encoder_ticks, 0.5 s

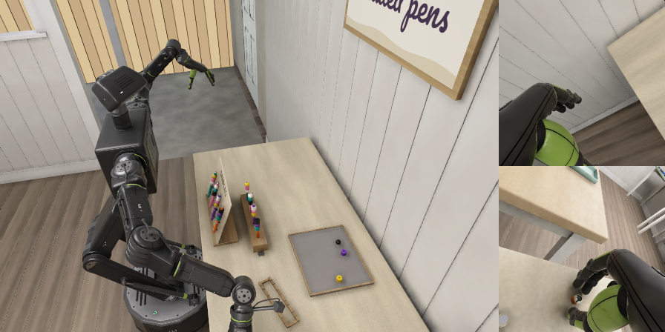R joints 95 81 -124 63 -115 70 -75, 330 -748 15, 0 0 -100, -35 -94 0, 25, tips 15 27 124, 24 67 125, 6 67 125, -10 40 66, -22 39 60. L joints 90 93 -44 116 -88 99 -151, 338 430 348, 0 0 -100, -99 -10 0, 96, tips 15 12 123, 21 -106 124, 4 -106 125, -13 -107 122, -28 -104 102. Torso joints 416. Base. Camera 311 -1145 1035, 12 78 -62, 98 -19 -5
3129,2964,642,2763,737,2843,1196,25,15,27,124,24,67,125,6,67,125,-10,40,66,-22,39,60,3072,3107,1546,3371,1051,3170,324,96,15,12,123,21,-106,124,4,-106,125,-13,-107,122,-28,-104,102,416,0,0,2048

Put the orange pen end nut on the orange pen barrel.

3130,2965,642,2763,737,2843,1196,13,15,33,124,24,58,125,6,58,125,-10,40,66,-21,39,60,3072,3107,1546,3371,1051,3170,325,96,15,12,123,21,-106,124,4,-106,125,-13,-107,122,-28,-104,102,416,0,0,2048
